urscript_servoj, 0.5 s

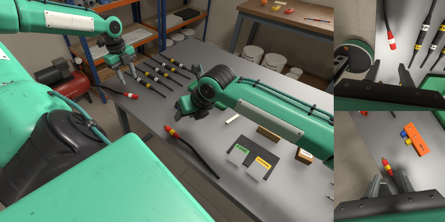R joints 83 -16 -90 81 81 -66 23, 417 340 984, -3 41 -91, 96 -25 -15, 46. L joints 32 110 -53 103 115 -64 86, 383 636 989, 9 -18 -98, 99 7 8, 46. Torso joints 660. Camera 106 65 1450, 44 52 -73, 76 -65 0
servoj([1.4409, -0.2820, -1.5668, 1.4102, 1.4208, -1.1598, 0.4098]) # right
rq_move(148) # right
servoj([0.5601, 1.9141, -0.9184, 1.7948, 2.0039, -1.1206, 1.4954]) # left
rq_move(149) # left
set_torso([0.660])

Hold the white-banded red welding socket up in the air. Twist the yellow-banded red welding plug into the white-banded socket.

servoj([1.3409, -0.3565, -1.6614, 1.3255, 1.3202, -0.9541, 0.0722]) # right
servoj([0.4958, 1.8367, -1.0004, 1.6770, 2.0621, -0.9954, 1.7999]) # left
